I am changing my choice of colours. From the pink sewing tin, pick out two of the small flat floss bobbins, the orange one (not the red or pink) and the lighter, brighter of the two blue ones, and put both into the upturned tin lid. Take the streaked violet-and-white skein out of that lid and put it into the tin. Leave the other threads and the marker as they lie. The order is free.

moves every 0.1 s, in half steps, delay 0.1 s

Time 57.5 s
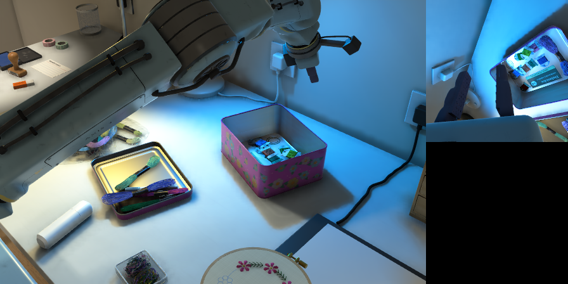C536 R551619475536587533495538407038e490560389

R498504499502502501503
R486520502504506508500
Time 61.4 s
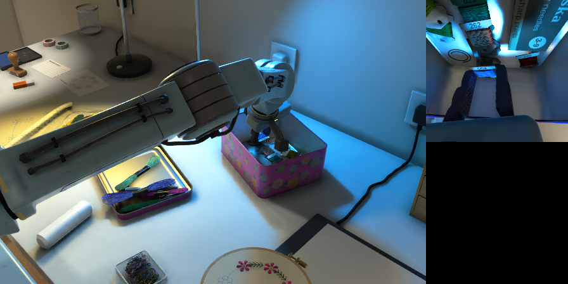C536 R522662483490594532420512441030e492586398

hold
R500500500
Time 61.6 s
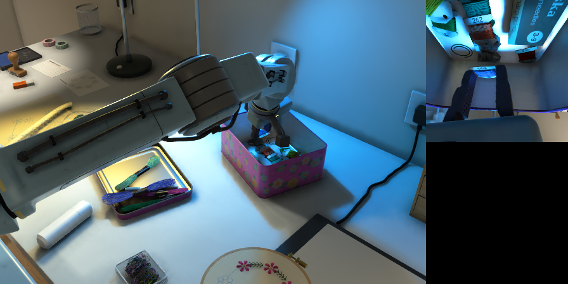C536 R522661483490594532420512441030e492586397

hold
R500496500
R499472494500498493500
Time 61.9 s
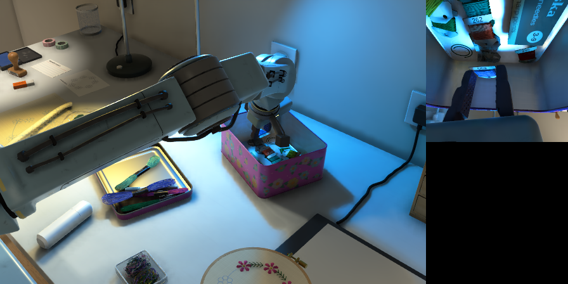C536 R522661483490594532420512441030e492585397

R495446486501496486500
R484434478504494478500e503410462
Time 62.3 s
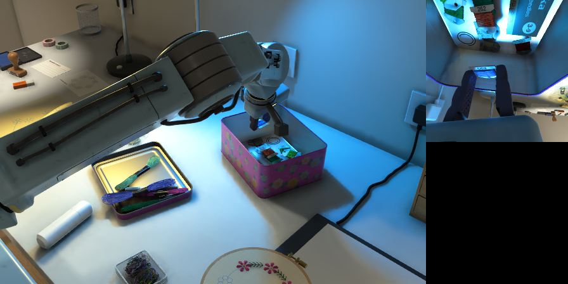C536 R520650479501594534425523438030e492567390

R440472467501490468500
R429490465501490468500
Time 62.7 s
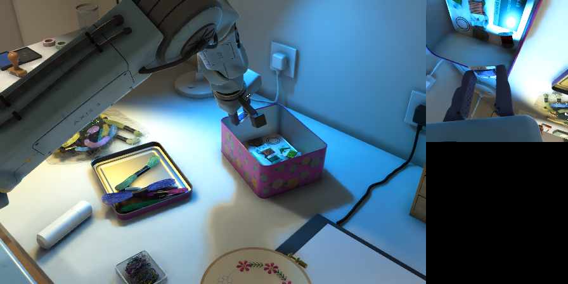C536 R506645472520591536438540433030e479545393

R403520460488482496500
R403522460486480509500
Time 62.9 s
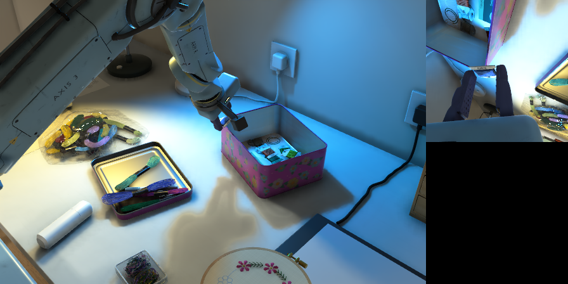C536 R495647467523591535445541428030e471539397

R402530457483478520500
R403538460481478528500
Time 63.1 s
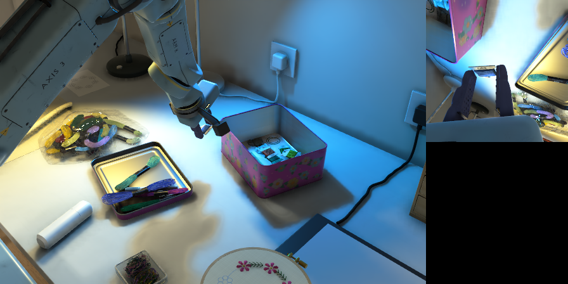C536 R485649463516594531449535421030e472538395

R414552468483480532500
R428562476487482530500
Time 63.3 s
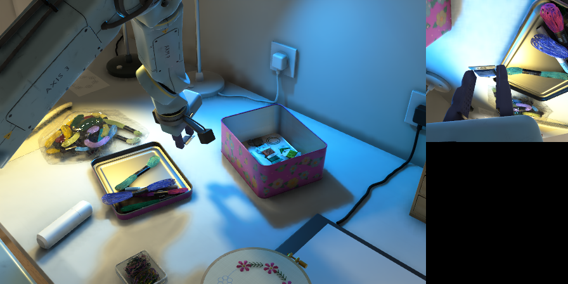C536 R475654458504597525453524415030e477543393

R449564484490486523500e549572502
R470558493495490514500e534562508
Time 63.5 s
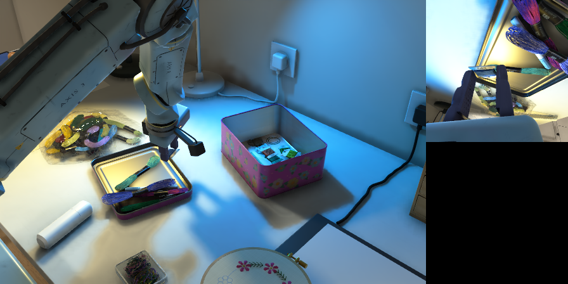C536 R467661456492598521457515411030e482550394

R487546498497496508500
R493534500499500502510
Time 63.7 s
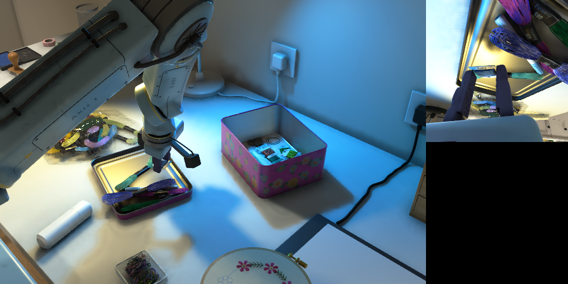C536 R465667455488597519459512410030e485556395

R497518500500500500507
hold
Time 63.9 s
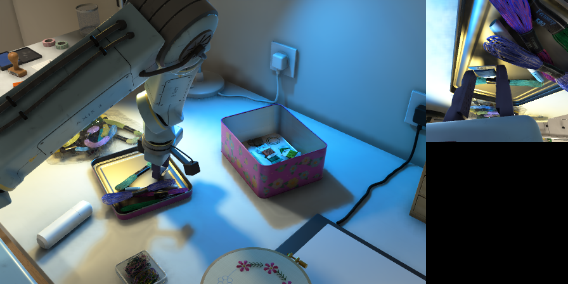C536 R464670455488598518459512410034e484557396

hold
hold
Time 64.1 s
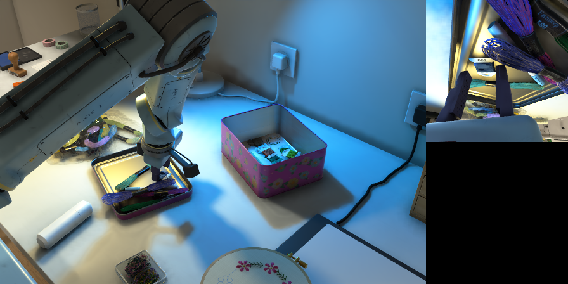C536 R465670455487598518459511410037e485557396

hold
R501482496501494496500
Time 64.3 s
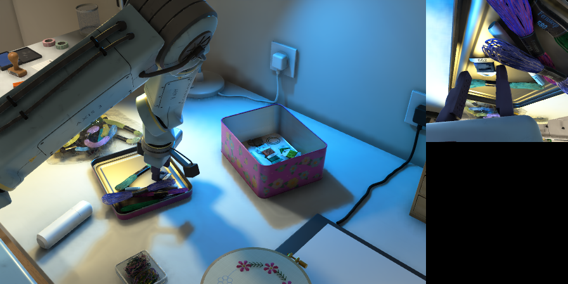C536 R465670455487598518459511410037e484557396

R502464491502488491488
R500458487504474485500
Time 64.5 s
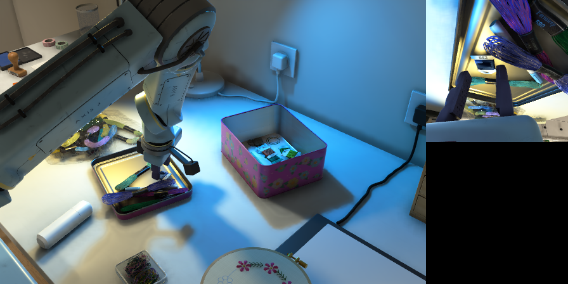C536 R465666454490598518463513408036e483553395

R499464484503462480500
R494466478502450471500
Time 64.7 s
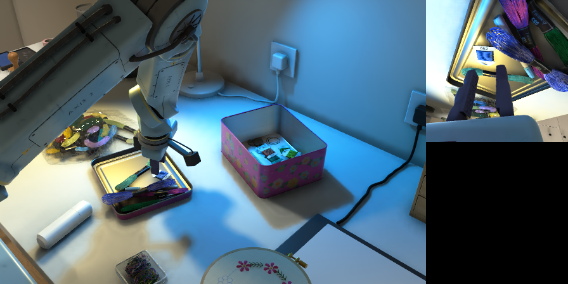C536 R465662453495598519478517404025e480547395

R489468472499440464500e435438517
R484478465496438465500
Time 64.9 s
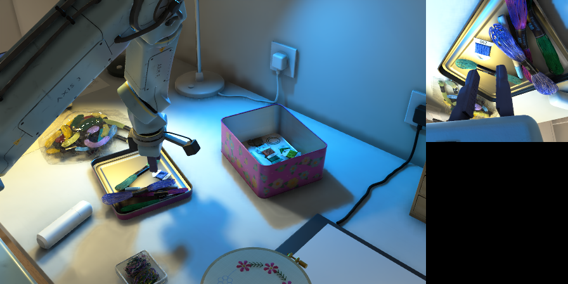C536 R464659450504598519502518402025e472540396

R482488464495440466500
R481494466494450471500
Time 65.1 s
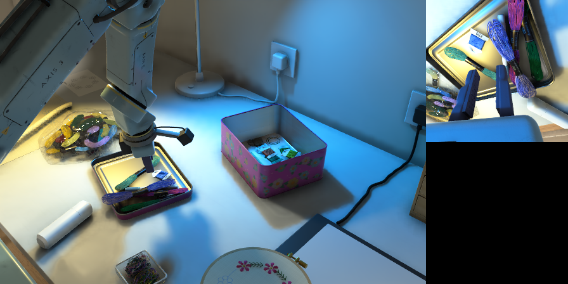C536 R462657445512597519527515405025e465535399

R481498468492462477500
R484508471495476486500
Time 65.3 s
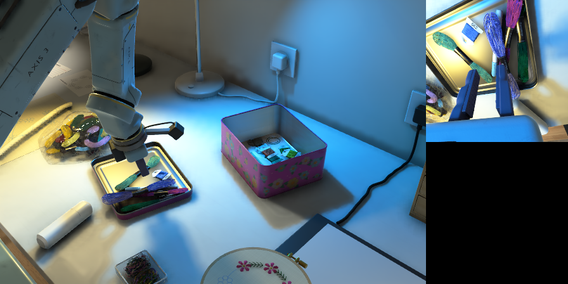C536 R460657442518597519542509410025e461533401

R485516476498490493500
R492512484
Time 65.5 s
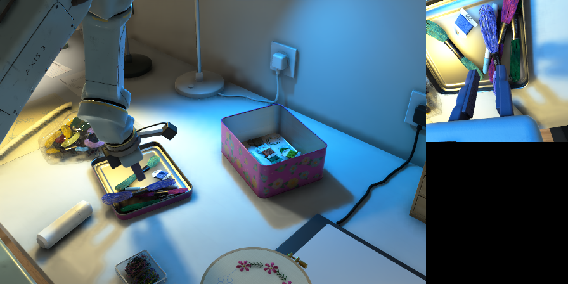C536 R458659439520596519546507412025e461534401

hold
R500500500
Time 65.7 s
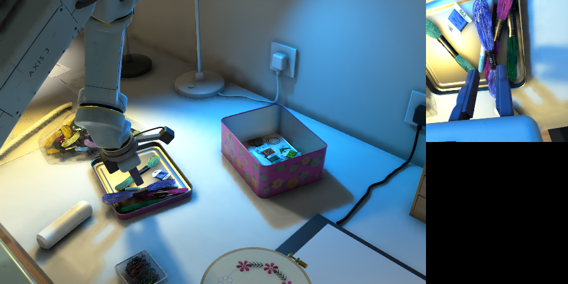C536 R458659438520596518546507412025e462534401

hold
hold
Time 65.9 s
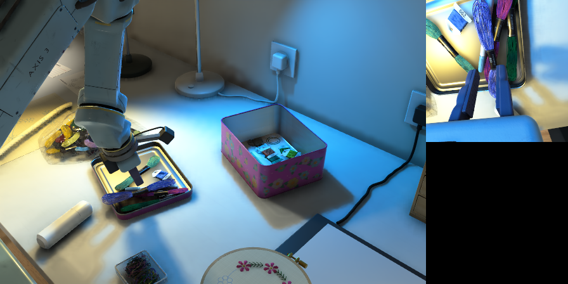C536 R458659439520596518546507412025e462534401

hold
R500516500
R500532500
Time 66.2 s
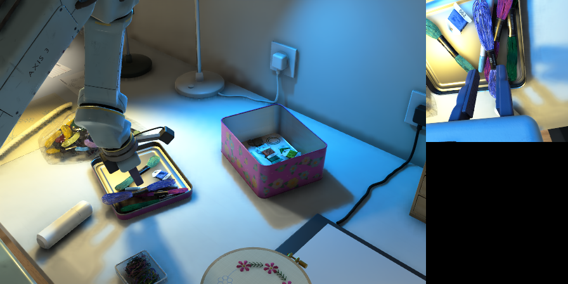C536 R458659439520596518546507412025e462536402

R502536501
R503530502
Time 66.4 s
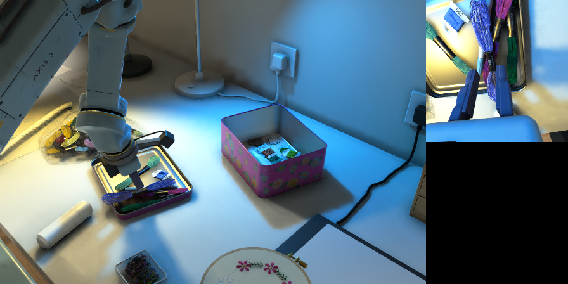C536 R458663439520596518546507412025e465539404

R502524504
R500518503
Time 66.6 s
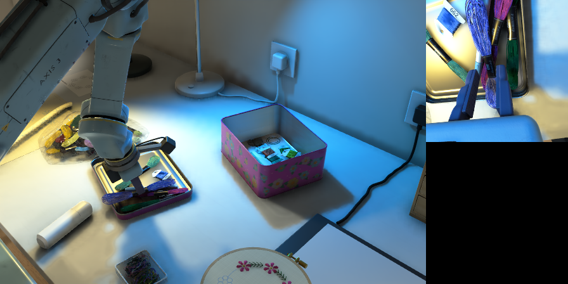C536 R458667439520596518546507412025e466542405

R500510500
hold
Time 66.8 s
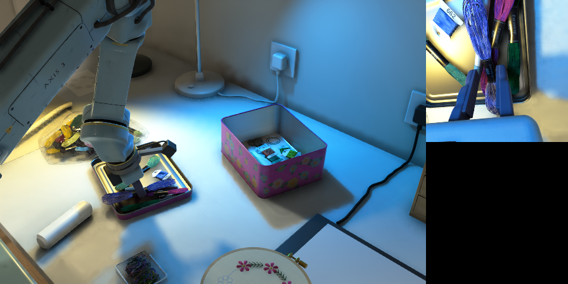C536 R458668439520596518546507412025e467544405

hold
R500498500499500502482
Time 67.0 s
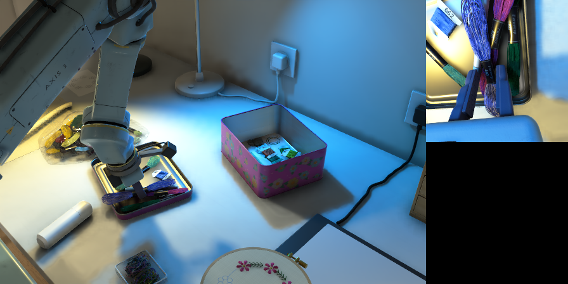C536 R458668439520596518546507412025e467544405

hold
hold
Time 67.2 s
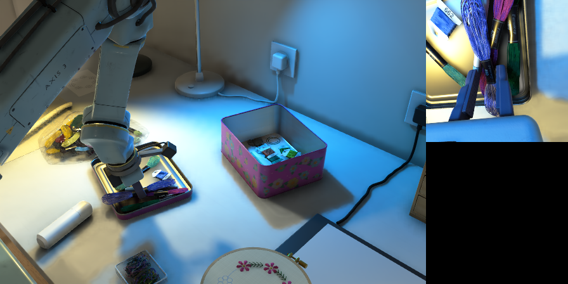C536 R458668439520596518546507412018e467543405

hold
R500498500
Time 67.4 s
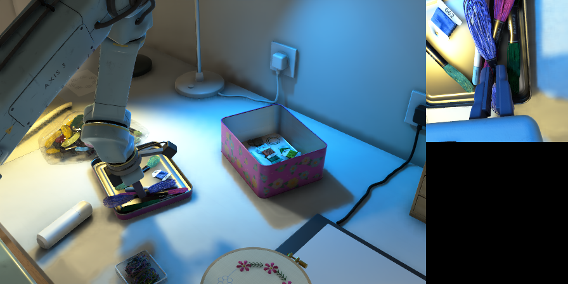C536 R458668439519596518546507412005e467543405

R500490500
R500478500
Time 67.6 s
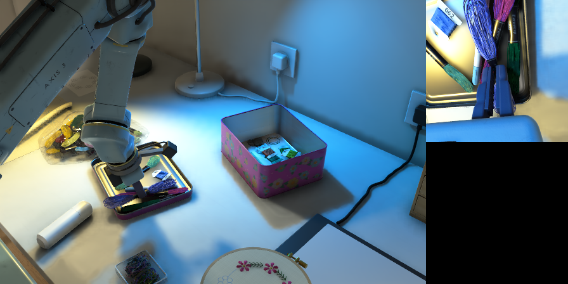C536 R458668439520596518546507412005e466542405

R500464500
R500456500
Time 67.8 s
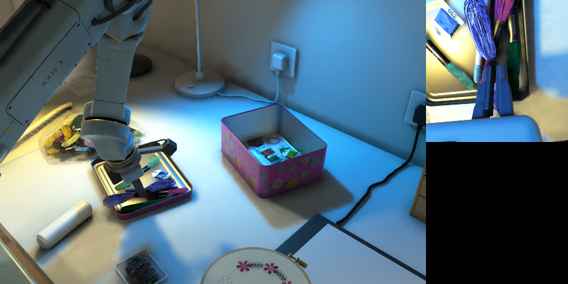C536 R458665439520596518546507412005e464539404

R500456500
R500462500
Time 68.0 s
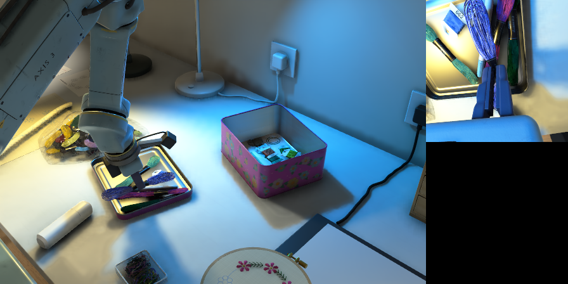C536 R458660439520596518546507412005e461534402

R500478500
hold
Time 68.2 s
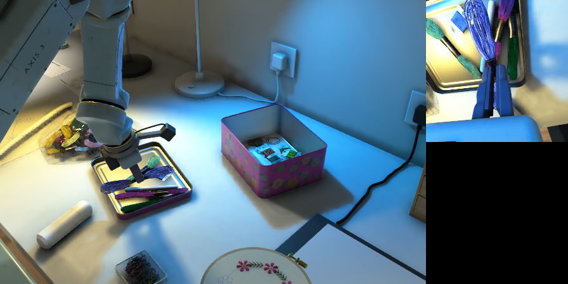C536 R458656439520596518546507412005e459531400

hold
R516480505503502500500
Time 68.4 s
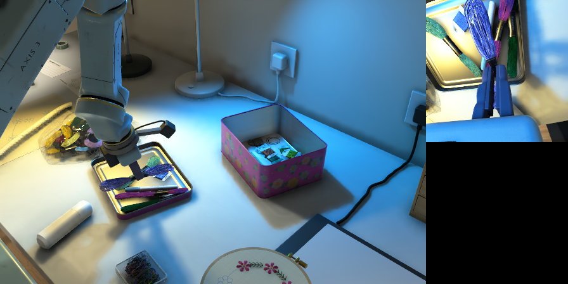C536 R458656439519596518546507412005e459531400

R537460510506506499500e496472472
R564460518507512500500e507478468
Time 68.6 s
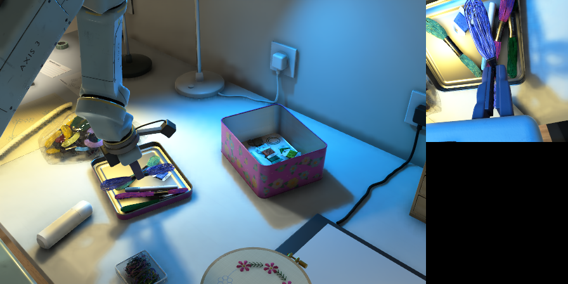C536 R461653440520596519545508411005e458528397

R584474525512518501500
R596484529516522502500
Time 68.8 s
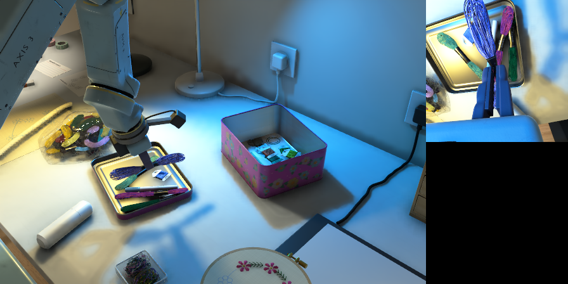C536 R468649442521596521540511409005e460527394

R600486530519526502500
R600488530519528502500
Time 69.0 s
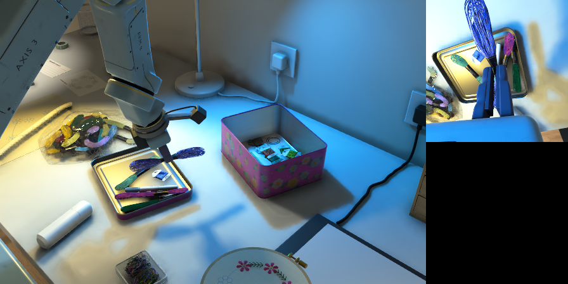C536 R479647445522594525532517407005e464529392

R600488530518528503500
R600488530515528504500
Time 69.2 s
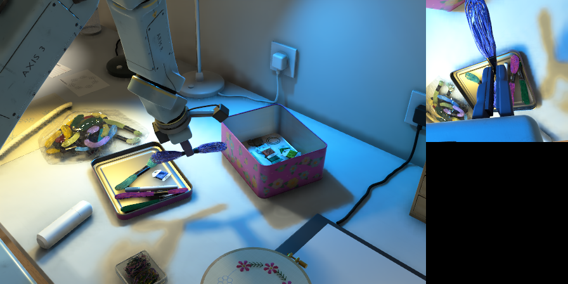C536 R490646449524593529522524405005e469531390

R601488528515528504500
R598488529513528502500
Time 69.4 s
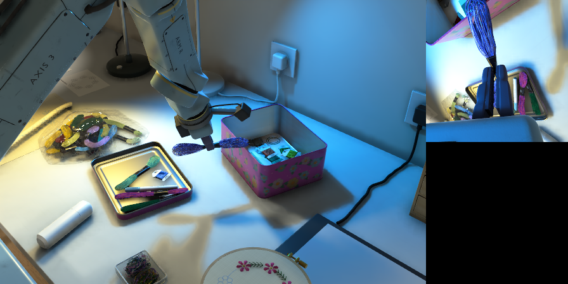C536 R501645452526591531511529405005e474534387

R600488527510528503500
R600492527508526503500
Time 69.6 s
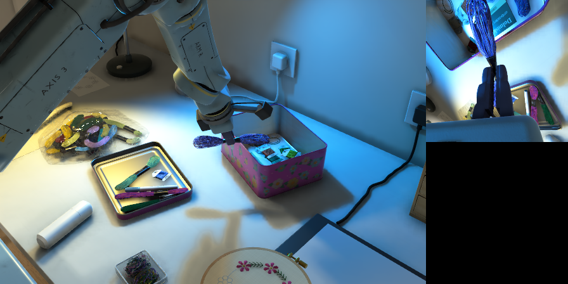C536 R511643455528590533500534406005e480539385

R598502526506524502500
R586528525504522501500
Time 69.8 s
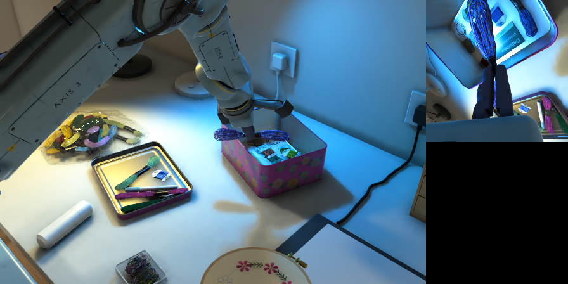C536 R523643458530590532491536407005e485545384

R567554520504516501500
R540572513503508500500e526570522
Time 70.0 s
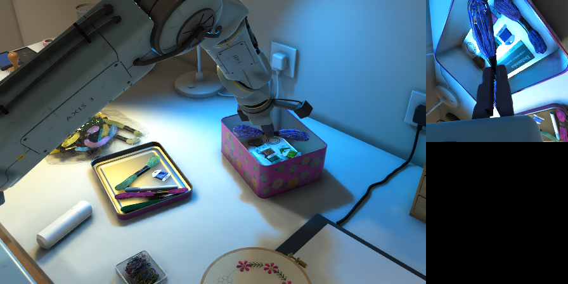C536 R531647461532590531483537409005e489553386

R516578505e516558522
R503572502501500498500e508546523
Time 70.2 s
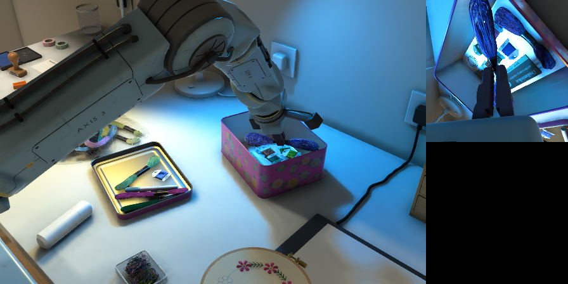C536 R535655462532589531481538410005e491560389

R499558502
R497542500
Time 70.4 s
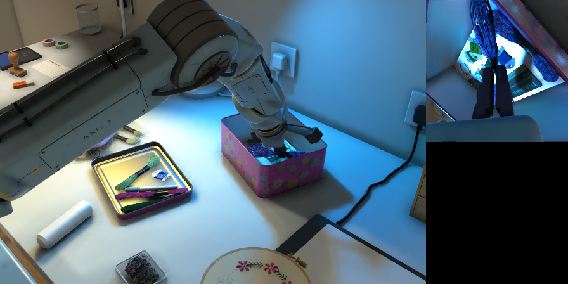C536 R535662462533589531481538410005e491564391

R498532499500500500515
R500516500
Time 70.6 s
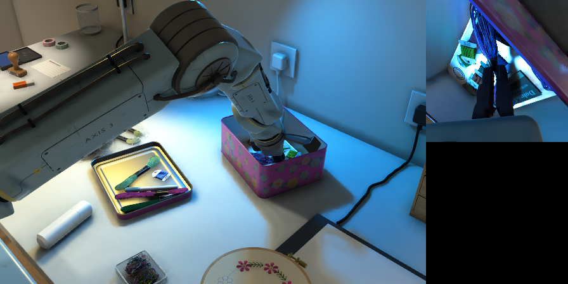C536 R535666462533589531481539410005e491566392

hold
hold
